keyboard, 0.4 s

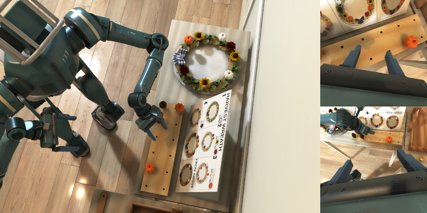R -341 1210 363, 75 65 12, 18 -3 -98, 110. L -32 1440 433, 41 82 -41, -71 0 -70, 60. Base. Camera 2336, -2 93 36, 100 2 0

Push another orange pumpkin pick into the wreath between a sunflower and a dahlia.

L> a27 f5 s89 e8
